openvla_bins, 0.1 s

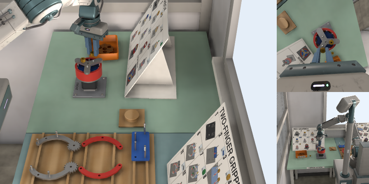R -164 -146 1659, 1 77 64, -91 -26 32, 17. Base. Camera 1104, 0 -77 -64

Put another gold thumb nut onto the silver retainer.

128 129 128 128 128 128 22 128 128 128
